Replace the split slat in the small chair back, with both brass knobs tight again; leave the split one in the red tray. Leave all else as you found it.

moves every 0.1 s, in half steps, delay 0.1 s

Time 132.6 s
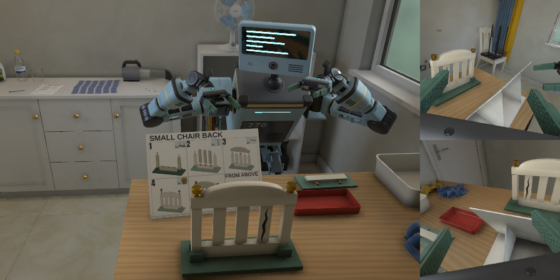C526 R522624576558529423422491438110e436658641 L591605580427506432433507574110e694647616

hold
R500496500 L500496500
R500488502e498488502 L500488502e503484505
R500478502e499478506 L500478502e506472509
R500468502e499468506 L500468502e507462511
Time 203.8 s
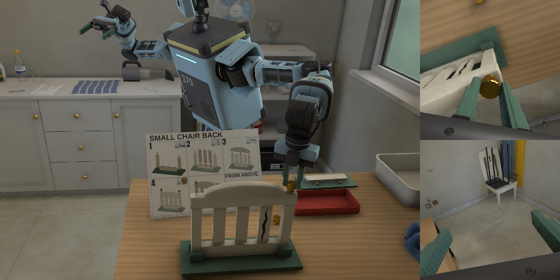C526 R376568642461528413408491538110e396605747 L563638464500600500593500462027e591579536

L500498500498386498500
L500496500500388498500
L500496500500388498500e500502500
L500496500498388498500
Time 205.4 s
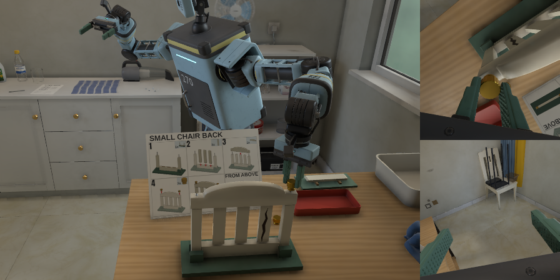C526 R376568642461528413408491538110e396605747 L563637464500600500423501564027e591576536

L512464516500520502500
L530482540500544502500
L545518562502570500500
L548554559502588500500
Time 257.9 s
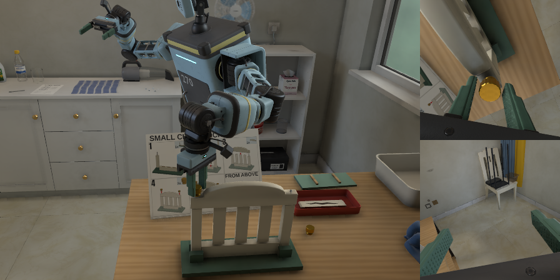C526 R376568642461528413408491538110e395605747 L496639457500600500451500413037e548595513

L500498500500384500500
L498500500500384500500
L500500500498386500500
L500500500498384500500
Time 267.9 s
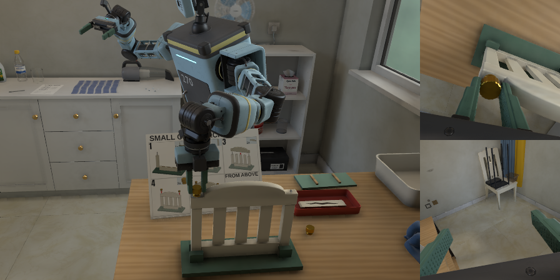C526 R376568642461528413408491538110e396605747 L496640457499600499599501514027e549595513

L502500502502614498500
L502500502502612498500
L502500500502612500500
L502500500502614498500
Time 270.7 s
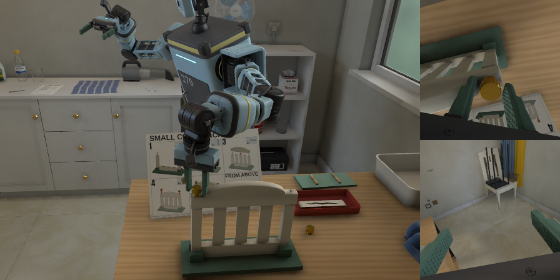C526 R376568642461528413408491538110e396605747 L496639456500600500403500524037e548594513

L500504502500382500500
L500502502500382500500
L500504502500382500500
L500504500498382500500
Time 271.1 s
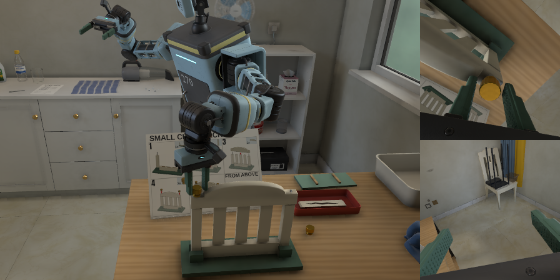C526 R376568642461528413408491538110e396605747 L496639457500600500419500441036e549594513

L498502500498382500500
L500498500498382500500e500496498
L500498500500382500500
L500498500500382500500
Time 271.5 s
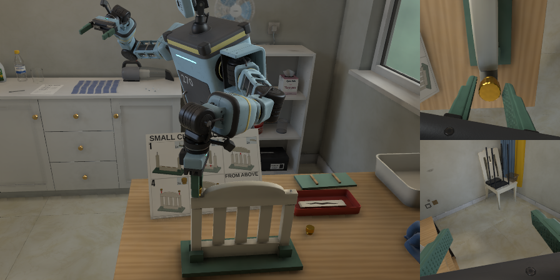C526 R376568642461528413408491538110e396605747 L496640457500600500495500400037e549594513

L498502500500382498500
L500502500498382498500
L500500500498382500500e504496501
L500498500498382500500
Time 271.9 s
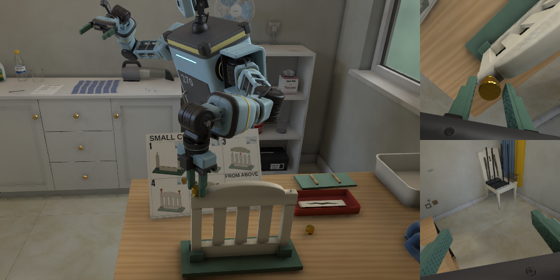C526 R376568642461528413408491538110e396605747 L496640457500600500574500433037e548595513

L502500502500384500500
L503502505500382500500
L503502503500380500500
L500504500500382500500
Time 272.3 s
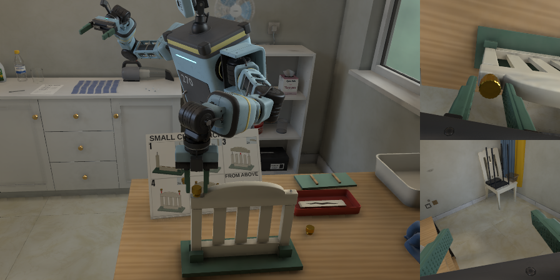C526 R376568642461528413408491538110e396605747 L496639457500600499599500514036e549595513

L500504498500382500500e500496500
L500504500498388500500
L500502500498416500500
L500500500500450500479
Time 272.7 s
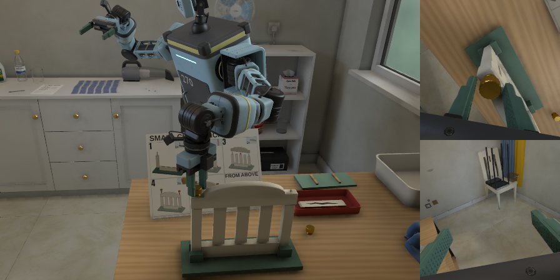C526 R376568642461528413408491538110e396605747 L496640457500600500553500585037e549595513

L500500500500476500500
hold
hold
L500498500500508500500
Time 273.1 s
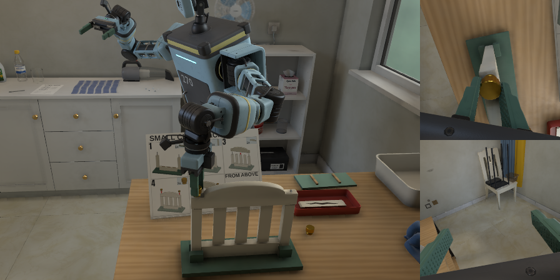C526 R376568642461528413408491538110e396605747 L496640457500600500532500595026e548595513

L500498500500546500500
L500498500500586500500
L500498500500606502500
L500498500502610502500
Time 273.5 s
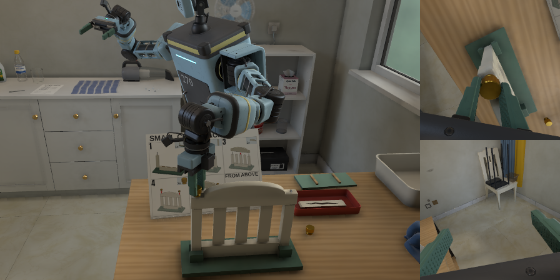C526 R376568642461528413408491538110e396605747 L496640457500600500561500579026e549595513

L500498500502608500500e500496502
L500498502502608500500
L500498502502610500500
L502498502502608500500
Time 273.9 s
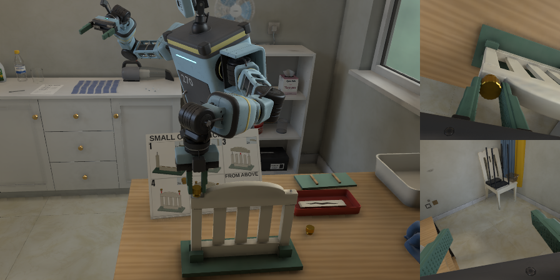C526 R376568642461528413408491538110e396605747 L496640457500600499600500509026e549595513

L502498502504610499500
L502498502504608499500e498492500
L502498502502610500500
L504498501502608500500
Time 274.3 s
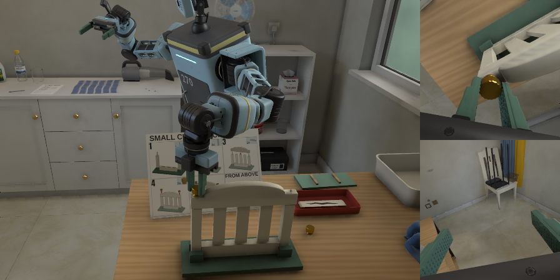C526 R376568642461528413408491538110e396605747 L496640457499600500575500434026e549595513

L504498501502610500500
L504498501502610500500
L504498499502610500500
L504498499502612498500
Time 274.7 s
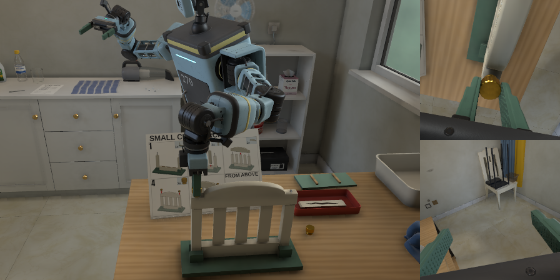C526 R376568642461528413408491538110e396605747 L496640457499600500504500400026e549595513

L502498498502612500500e498494500
L498500500502606500500
L498500502500568500500
hold
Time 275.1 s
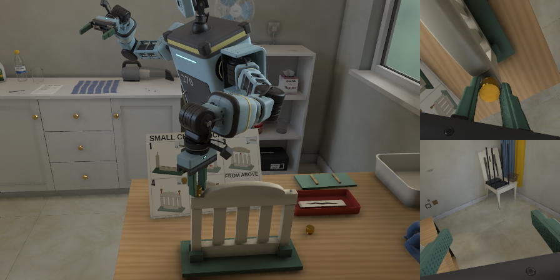C526 R376568642461528413408491538110e396605747 L496640456500600500431500427028e549594513

L500500502
L500500502502502500500
hold
hold
L500500502502530500500
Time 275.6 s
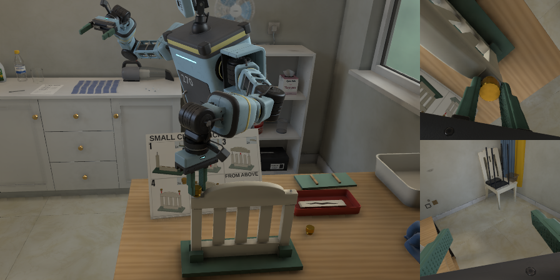C526 R376568642461528413408491538110e396605747 L496640457500600500424500435026e549594513

L500500502502552500500
L500500502502540500500
hold
hold
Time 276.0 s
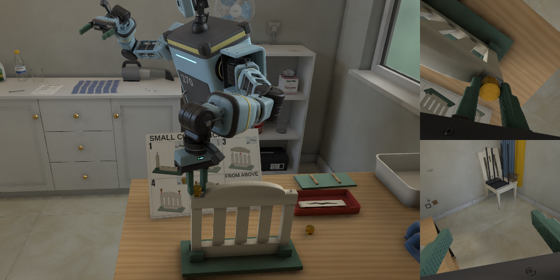C526 R376568642461528413408491538110e396605747 L496640457500600500411500455027e549594513

hold
L502500502500504500513
hold
hold
hold
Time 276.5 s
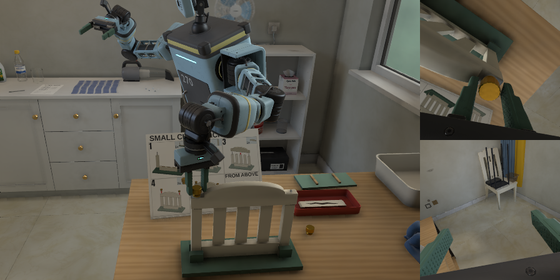C526 R376568642461528413408491538110e396605747 L495640457499600499410499456038e549594513

L506488501
L506464501
L520448506502492500507
L549450516500480498500
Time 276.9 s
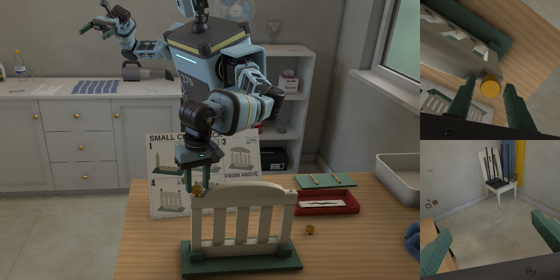C526 R376568642461528413408491538110e396605747 L496636457500600500410499457039e549593513

L579460523500468498500
L601470530500458500500
L613480536500450502500
L615486537500444500500
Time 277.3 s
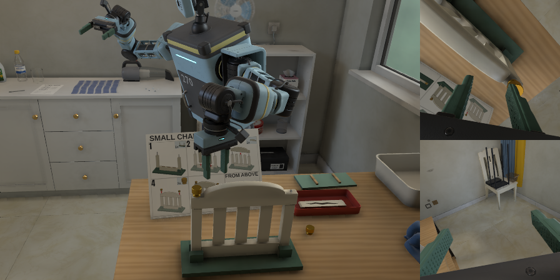C526 R376568642461528412408491538110e396605747 L512627461500600500422500438046e563591517

L613496538502440500500
L613504538502438500500e587492556
L613514538500434500500e582498561
L611524538500430500500
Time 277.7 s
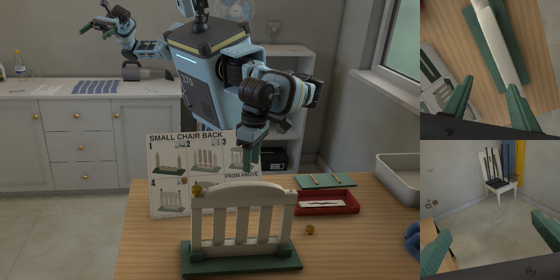C526 R376568642461528412408491538110e396605747 L537626469500600500456500410046e584588528

L605538537500428500500
L599554537500428500500
L586570534500428500500
L573586532500426500500e537506553
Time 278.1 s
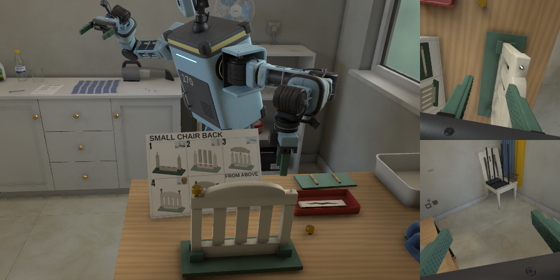C526 R376568642461528413408491538110e396605747 L560634477500600500508500400046e599587544

L562596529500426500500e528512543
L552602523500430500500e519512530
L546606520500432500500e513512522
L544610521500434500500e507516513
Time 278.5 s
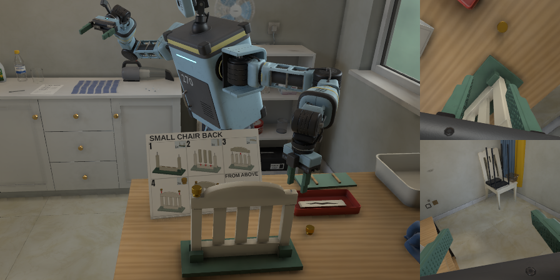C526 R376568642461528412408491538110e396605747 L574655483500600500559500419046e606589553

L550604519500438500500e504518509
L556598520500446498500e504520507
L553582519500456498500
L547562516498466500500
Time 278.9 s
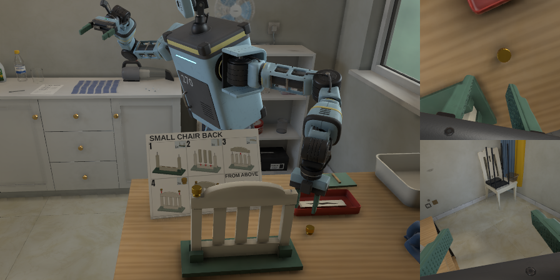C526 R376568642461528413408491538110e395605747 L585678488500600500589500455046e607593555

L531540511498480500500
L515516505500492500500
hold
hold
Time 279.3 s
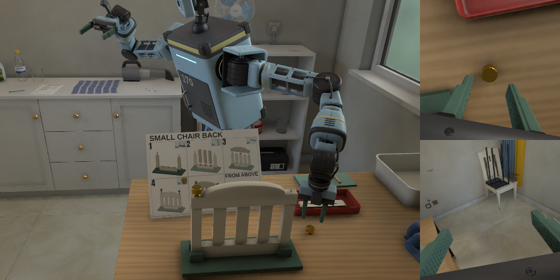C526 R376568642461528413408491538110e396605747 L592687490500600500596500471046e607595556

hold
hold
L498520498
L498540498
L498544498
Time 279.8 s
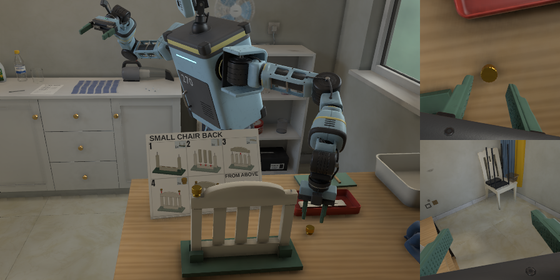C526 R376568642461528413408491538110e396605747 L592689490500600500596500471046e607596556

L498538500
L500532500
L502526502
L500518500
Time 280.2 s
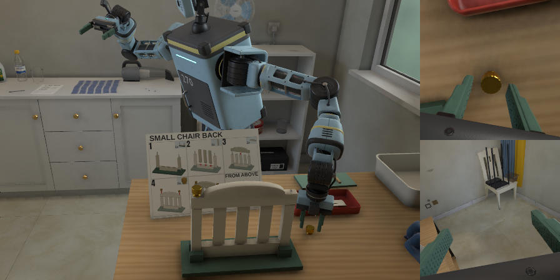C526 R376568642461528413408491538110e396605747 L592698490500600500596500471046e605599552

L498510500500500500470
L500504500
hold
hold
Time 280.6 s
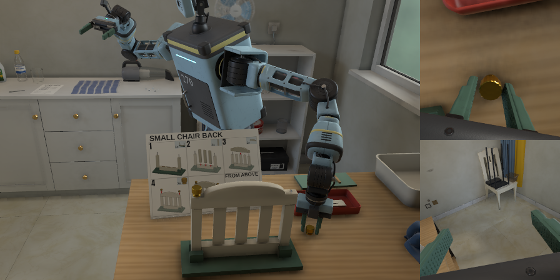C526 R376568642461528413408491538110e396605747 L592700490500600500596500471028e604600551

hold
hold
L500478500e507496511
L500454500500494500500e513486520
L493434495500470498500e512478518
